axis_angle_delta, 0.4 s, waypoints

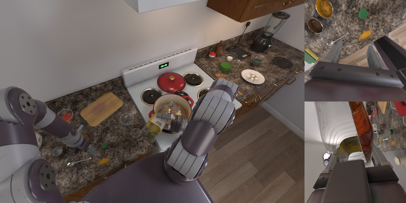R 310 -235 1156, 64 77 4, -7 11 -99, 76. L 376 163 1074, 0 1 -100, -72 -69 -1, 68. Camera 8 -37 1803, 53 -28 -80, -47 -88 0

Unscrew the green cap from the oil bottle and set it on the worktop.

right position: 0.0 0.0 0.0; rotation: -0.47 -0.88 0.10 0.1; gripper: 7.3
left position: 0.0 0.0 0.0
